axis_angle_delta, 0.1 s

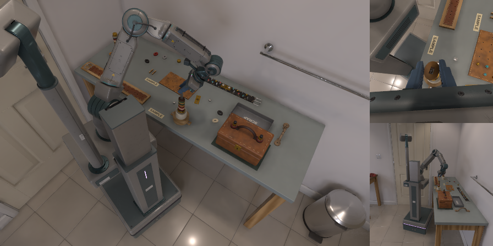R -43 -351 249, 48 38 -79, 61 -80 -1, 28. Base. Camera -650 170 1118, 42 -38 -82, -64 -77 3

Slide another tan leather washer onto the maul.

position: 0.0 0.0 -1.3; gripper: 1.8
base: 0.0 0.0 0.0
